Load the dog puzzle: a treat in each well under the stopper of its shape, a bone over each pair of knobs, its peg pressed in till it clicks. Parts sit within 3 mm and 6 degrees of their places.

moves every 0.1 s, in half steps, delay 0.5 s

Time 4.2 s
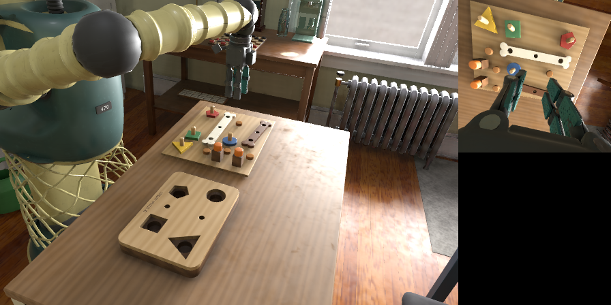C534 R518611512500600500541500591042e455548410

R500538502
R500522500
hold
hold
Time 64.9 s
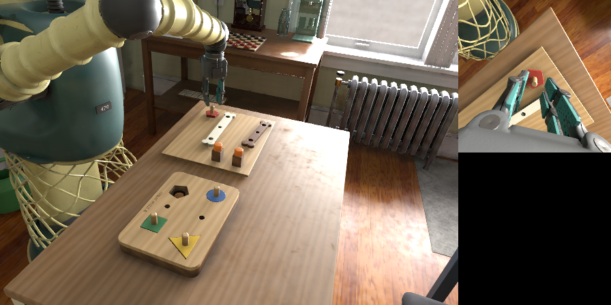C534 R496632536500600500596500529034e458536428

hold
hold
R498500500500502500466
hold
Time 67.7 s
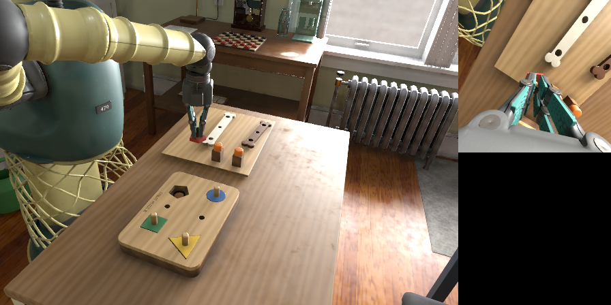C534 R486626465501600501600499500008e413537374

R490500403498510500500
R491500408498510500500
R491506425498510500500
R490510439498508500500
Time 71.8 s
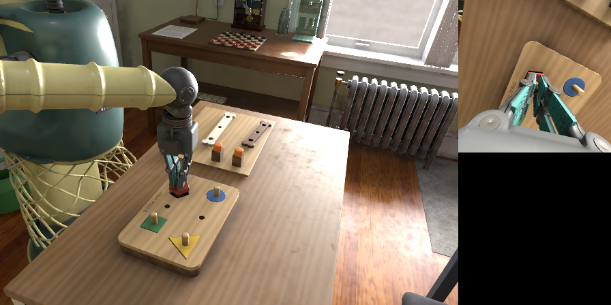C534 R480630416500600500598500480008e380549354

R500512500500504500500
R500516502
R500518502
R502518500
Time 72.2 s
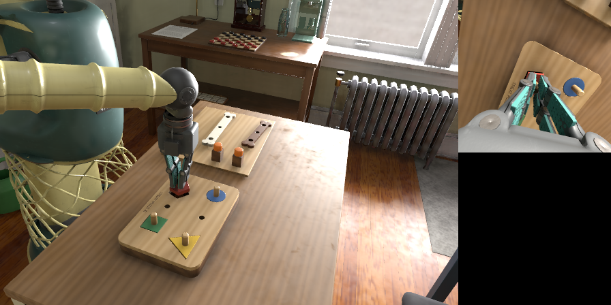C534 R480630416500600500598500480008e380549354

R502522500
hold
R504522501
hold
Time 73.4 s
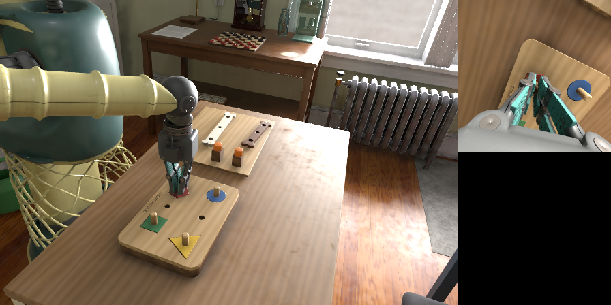C534 R480635416500600500598500478015e382551353

R505436526
R512438551500502500500
R520460578500504500500
R524484598500504500500e569470538
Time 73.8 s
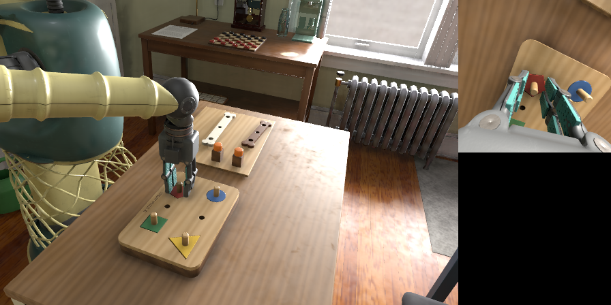C534 R480634416500600500598500478034e381550354

R527496605e580476542
R528500607500504500500e581474548
R526502608e581474554
R526500608500504500500e578476557
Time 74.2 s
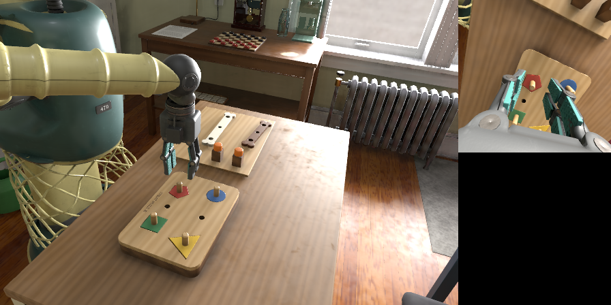C534 R483621427500600500597500477046e386542359

R526500608
R528500607502502500500
R528500607502504498500
R526502608
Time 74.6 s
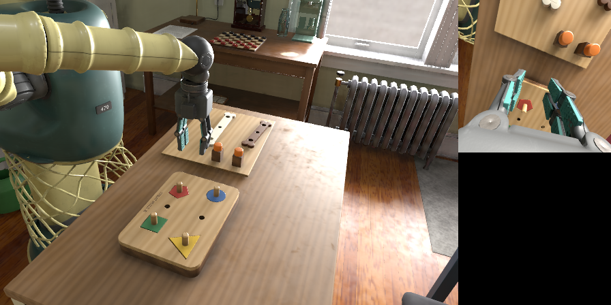C534 R489620450500600500597500474046e404536370

R525502606502504500500
R525506606502504500500
R525514602
R524524596500502498500
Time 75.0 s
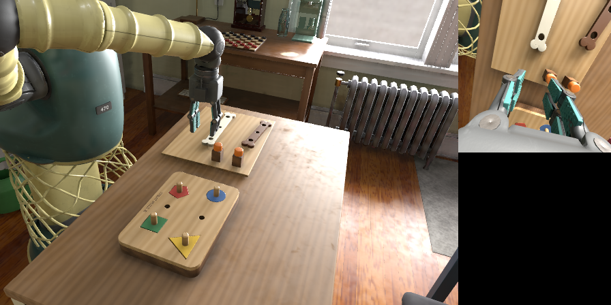C534 R494620471500600500596500472046e421531385

R519538574502504498500
R514546549
R507540523502502500500
R503530510
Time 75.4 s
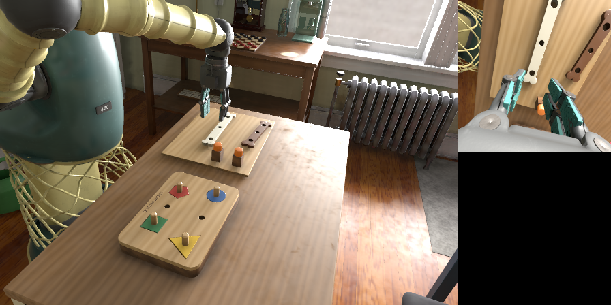C534 R500621494500600500595500469046e437528402

R500516504
hold
R500500498
hold
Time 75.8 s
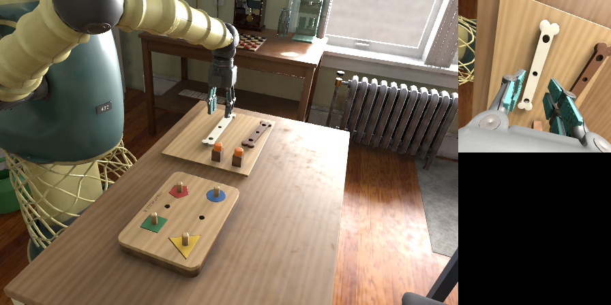C534 R504630509500600500594500467046e446531412

hold
hold
R500518498
R500534498
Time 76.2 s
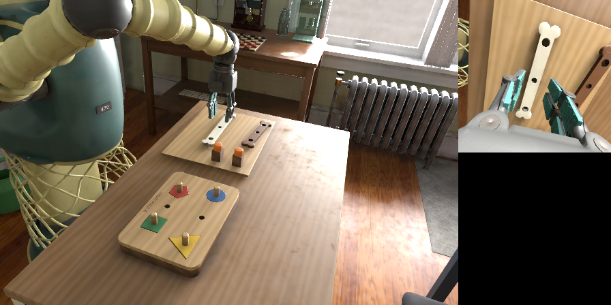C534 R504633510500600500594500467046e447532412

R500540500
R500534500
R498528500
R498518500
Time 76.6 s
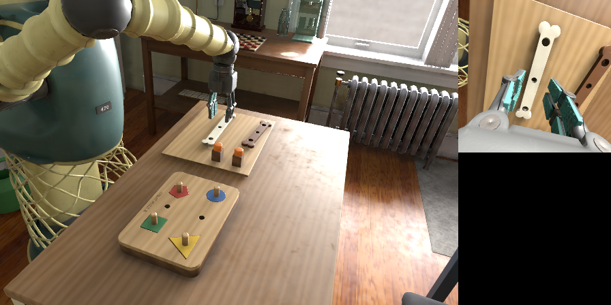C534 R504634509500600500594500467046e448533412

R500508500
hold
R500500502500500500472
hold
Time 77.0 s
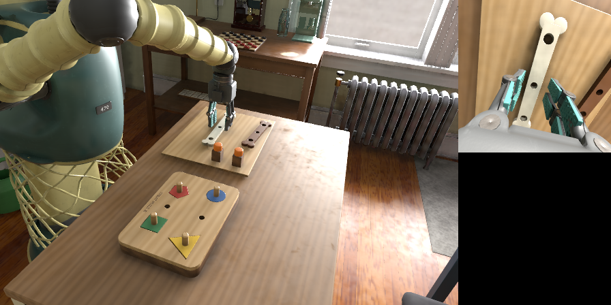C534 R504642509500600500594500467046e450536413

hold
hold
hold
hold
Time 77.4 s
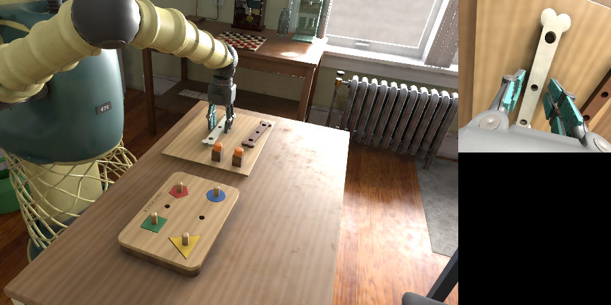C534 R503643509500600500594500467046e450537413

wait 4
R500498498
hold
hold
hold
R500476500
R499450494
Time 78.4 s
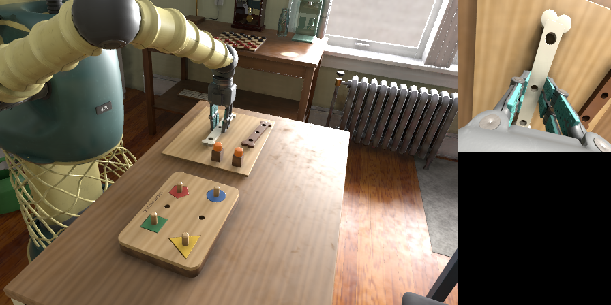C534 R503643509500600500594500467028e450537413

R497430476
R496422454
R495430430
R493450412
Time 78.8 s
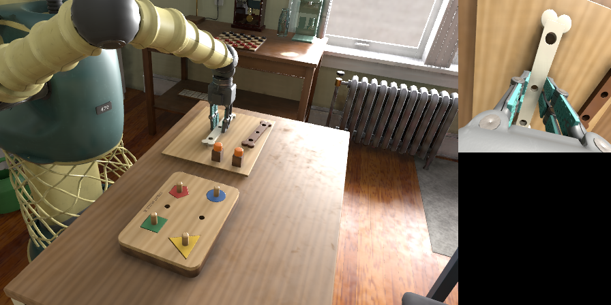C534 R504641509500600500594500467028e450536412

R494468402
R493480398
R493490396
R493496394498502500500
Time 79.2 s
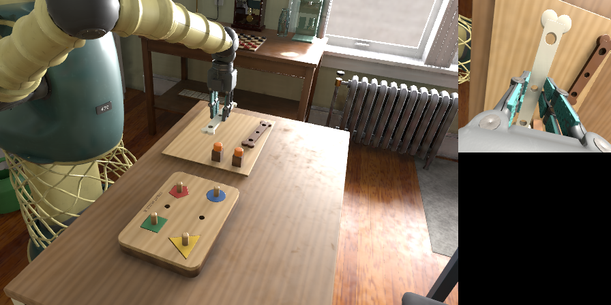C534 R503625499500600501594500467028e440530403

R493498394
R493498394
R493500394
R495500394
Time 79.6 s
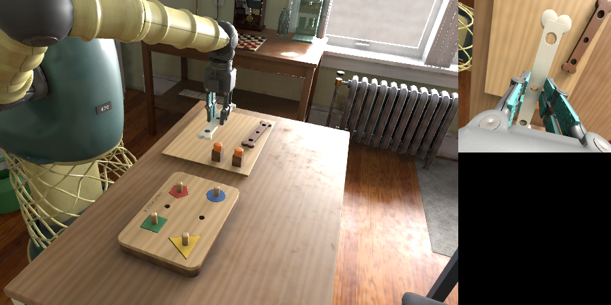C534 R501620477500600501594500467028e426531388

R493500394
R493500396500502500500
R495498396
R495500396
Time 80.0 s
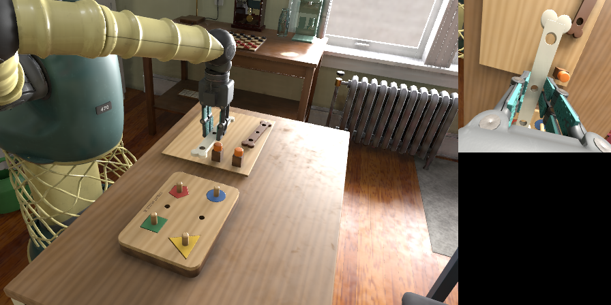C534 R500620453500600501594500466028e412535374

R493500396
R493500396
R493500398
R496504406
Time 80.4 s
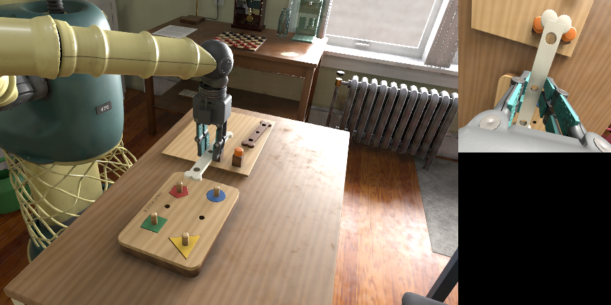C534 R498620426500600501594500466028e399541364

R497516428
R496530452498502502500
R497532478
R501526494
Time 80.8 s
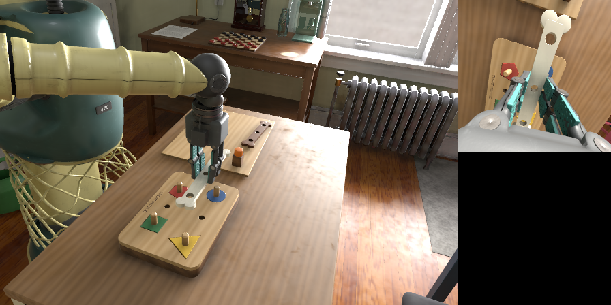C534 R496620403501600501594500466028e387546357

R500514502
R500504502
hold
R502498502
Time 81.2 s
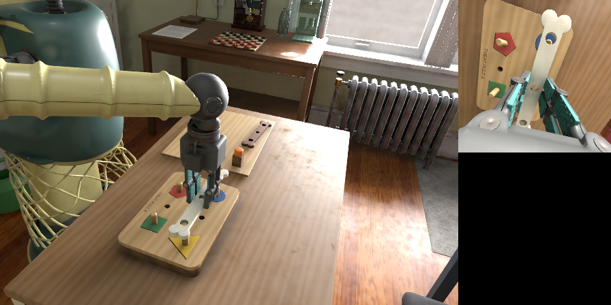C534 R496626394499600501594501465028e384550354

R502500502
R500504502
R500510500
R502518500
R502524500
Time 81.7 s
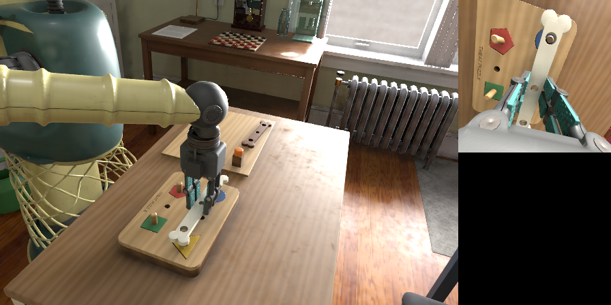C534 R496628394500600501594501465028e384550354

R500524500
R498522500
R500518502
R500514502
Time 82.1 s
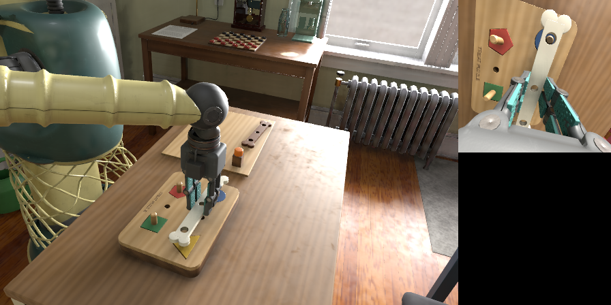C534 R496629394500600501594501465028e385551354

R500508502
hold
hold
R500500500500500500518
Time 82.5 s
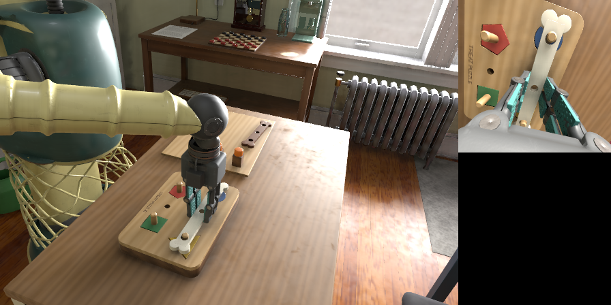C534 R496635394500600501594501465028e386553354

hold
hold
hold
hold
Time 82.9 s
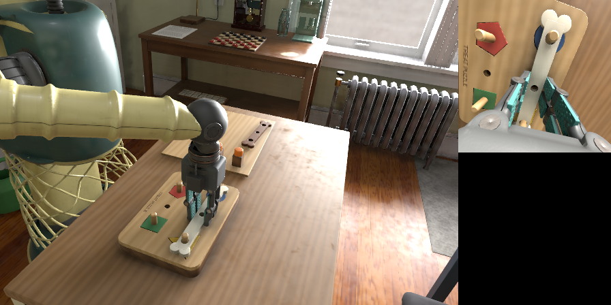C534 R496636394500600500594501465028e386553354

hold
R500486504
R503464512
R512452535
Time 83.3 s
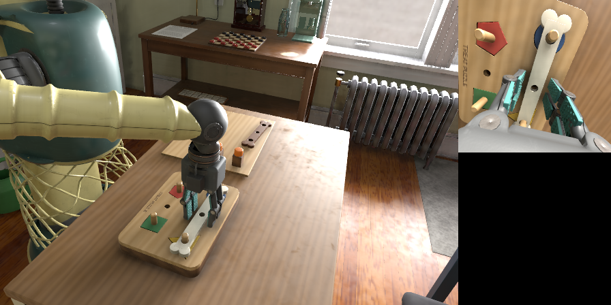C534 R496637394500600500594501465046e386553354

R524454565500502500500
R531468587
R534482598500502500500e565478534
R537492602500502500500e571482537
R537498604500504500500e572482541
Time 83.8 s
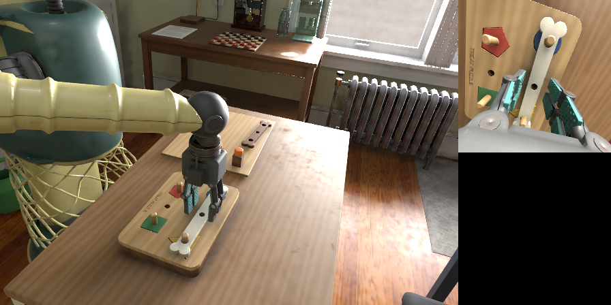C534 R497630398500600501594500465046e387550355

R537498604
R537500604
R539500604500502500500
R539500604
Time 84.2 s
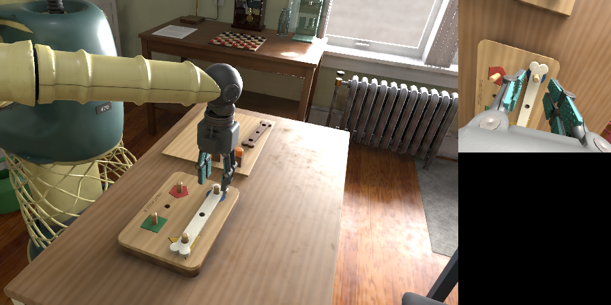C534 R506625421499600500593501463046e401544363

R535498604502502498500
R535500602
R537500600500502498500
R537500602500504500500
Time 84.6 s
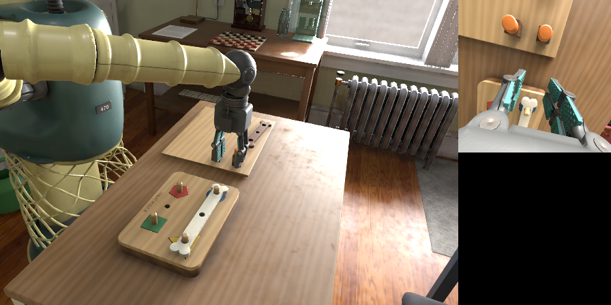C534 R513625441499600500592501461046e418541375

R537498602
R537500602502502498500
R537502602
R535506600500502498500
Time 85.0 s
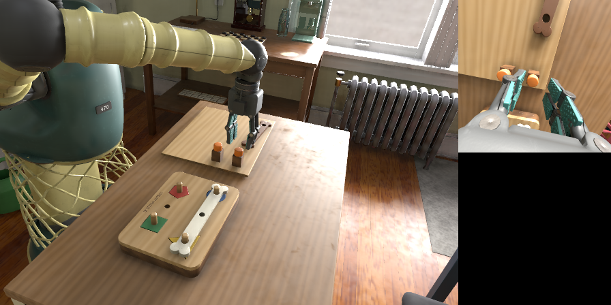C534 R521625464500600500592500460046e433538389

R531514587
R525524569
R516528546502502500500
R509528523
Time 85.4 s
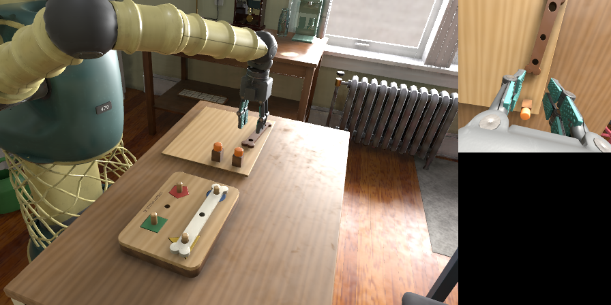C534 R530625487500600500591500458046e447538405

R503520508
hold
R500502500
hold
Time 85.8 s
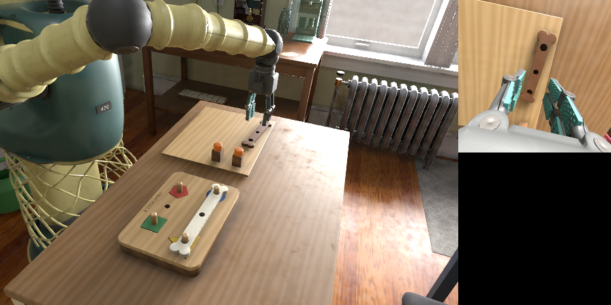C534 R535630503499600500590501457046e456541418

R500500500
R500508500
R500526498
R502538498
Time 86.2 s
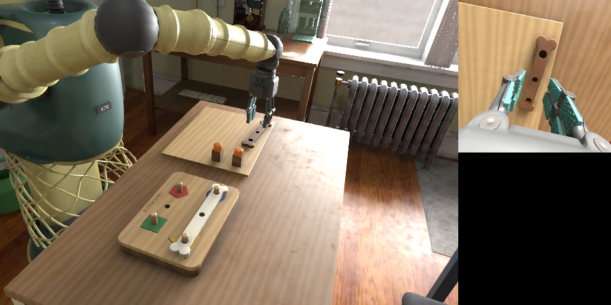C534 R536633504500600500590500456046e457543419

R502538500
R500528500
R498520500
R500514500
hold
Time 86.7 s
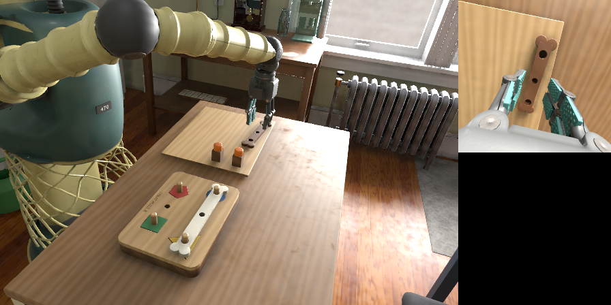C534 R536637504500600500590501456046e459545419

hold
R500498500500500498472
hold
hold
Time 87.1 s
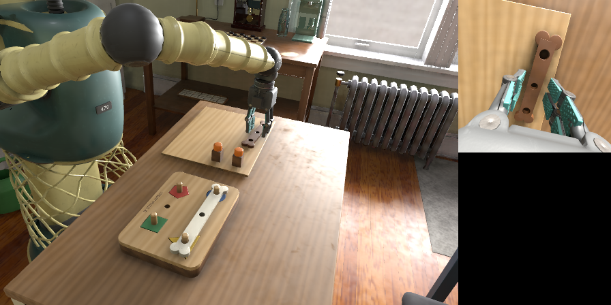C534 R536643504500600500590501457046e460547419

hold
hold
hold
R498476500
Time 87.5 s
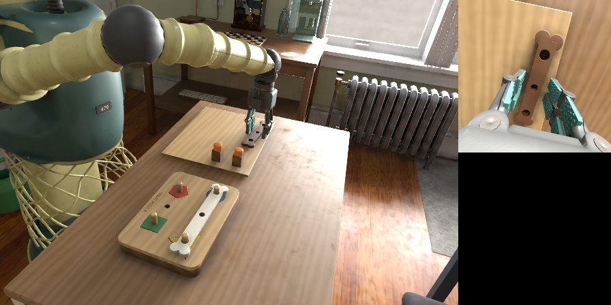C534 R536643504500600500590500457036e460547419

R495448495
R485426478500498500500
R475420461
R462430438500498502500
R452448421
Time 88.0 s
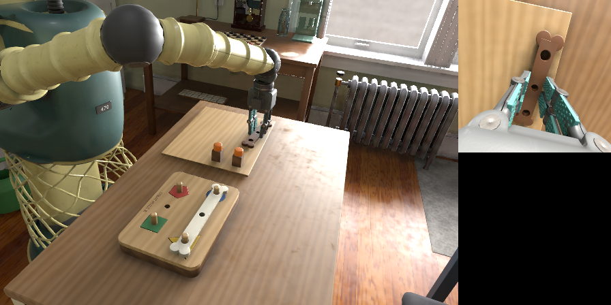C534 R536641504500600500590500457028e459546419

R447468412500498502500
R444480408500496502500e432484426
R444490406
R444496406498498502500
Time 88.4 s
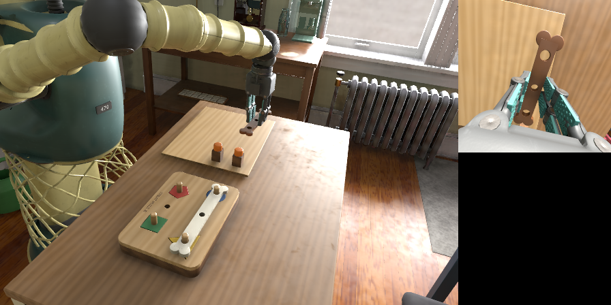C534 R529624493501600500591499458028e450538410

R444500404
R444500404500498500500
R444500406500496500500
R442500406
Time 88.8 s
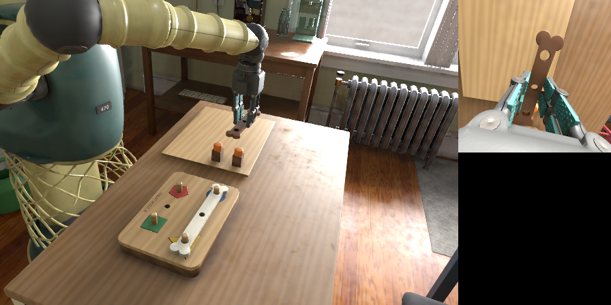C534 R517620473501600500591500460028e435535393

R444502406498498502500
R444502406498498502500
R444500406498498502500
R444500406
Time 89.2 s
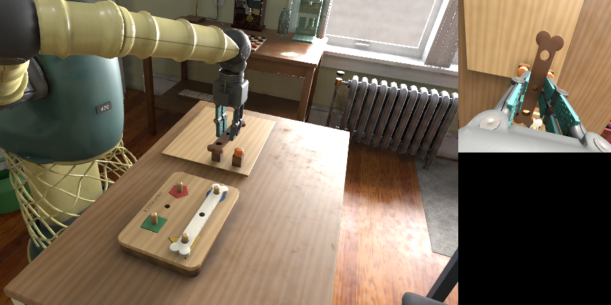C534 R505620452501600501592499462028e417536377

R444500406500498502500
R444500408500496500500
R444502408
R449504414498498502500
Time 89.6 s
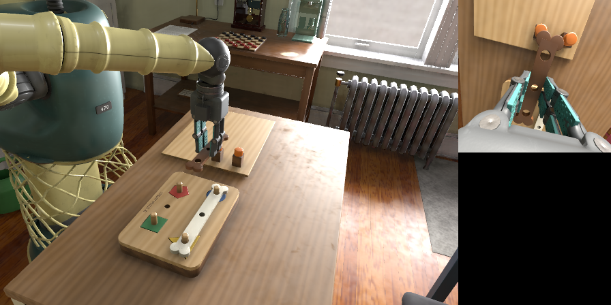C534 R494620434501600500593499463028e398539365

R461518432
R472532453e461532481
R485532478
R497526494
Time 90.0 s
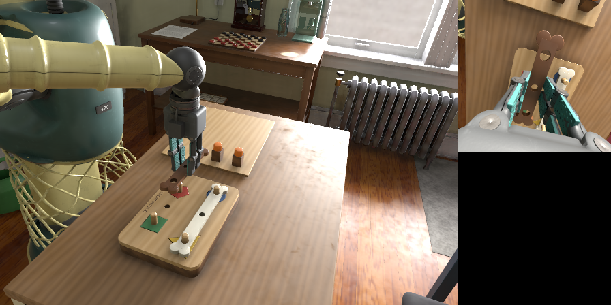C534 R480620411501600501594499465028e377544355

R502514502
R500506502
hold
hold
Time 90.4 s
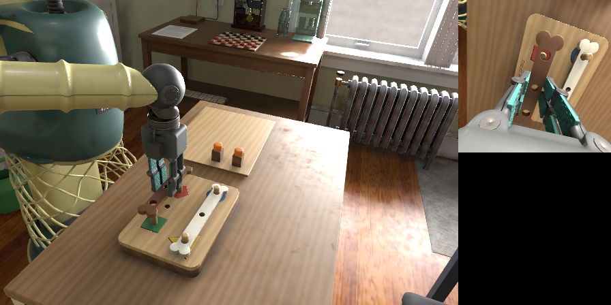C534 R474626402500600500594500465028e367551351

R502504502
R500512502
R500518502
R500522500
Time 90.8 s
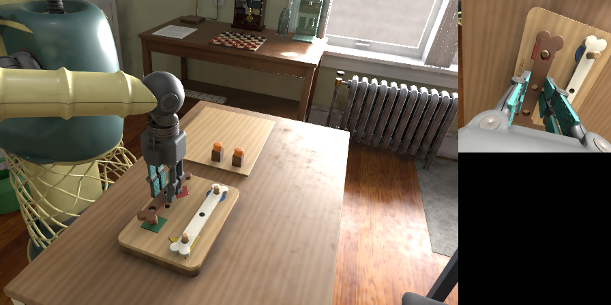C534 R474628402500600500594500465028e368551351

R500524500
R500524502
R500518502500500498500
R500514502
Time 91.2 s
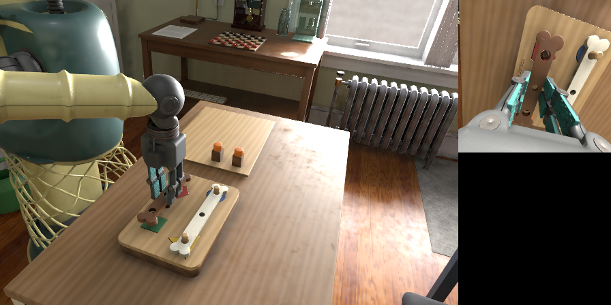C534 R475631402500600500594500465028e368552350

R498508500
hold
hold
R500504500500500500518
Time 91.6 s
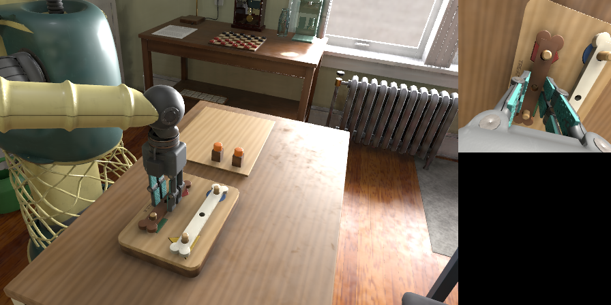C534 R475635402500600500594500465028e369554350

hold
R500502500
hold
R500486504
R503464508
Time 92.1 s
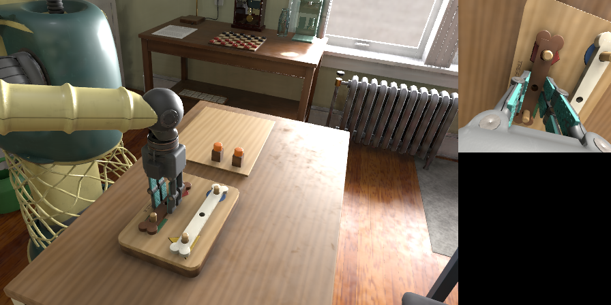C534 R475636402501600500594499465028e369554350

R512448529
R527444557
R538456582
R542476594500500502500e581468532
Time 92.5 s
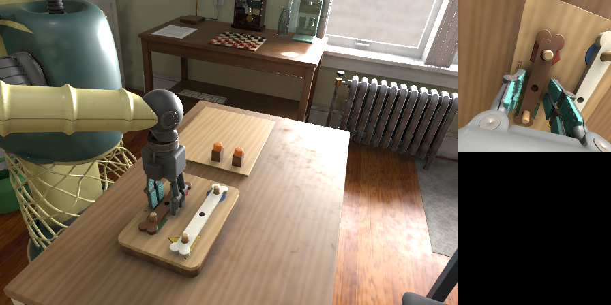C534 R474636402501600500594499465046e369554350

R542488596e585476534
R544496597
R545500599
R547502601
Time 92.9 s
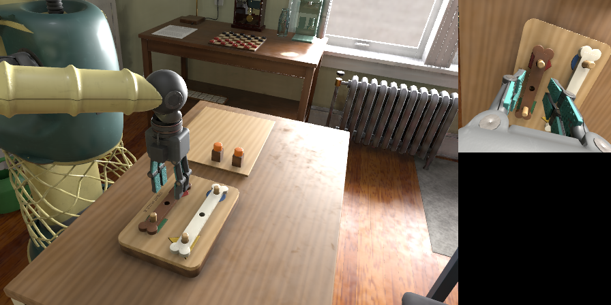C534 R480625414501600500594499465046e377546355

R545500599
R544500595
R539504586
R533508572
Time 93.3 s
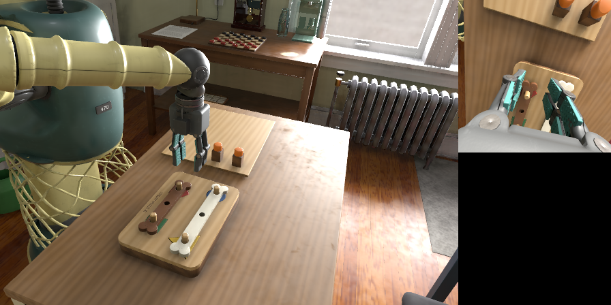C534 R490623435500600499594500465046e397540364

R523514552
R514518531
R508514513
R502506504
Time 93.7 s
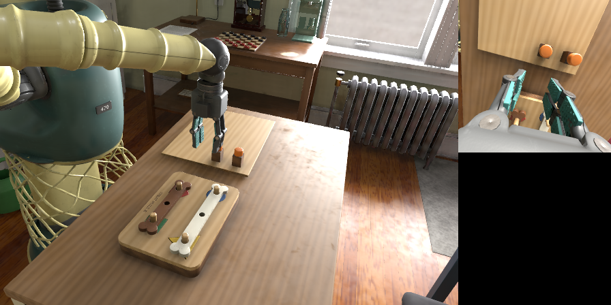C534 R499624456500600499594500465046e415536376

hold
hold
R500518500
R500536500
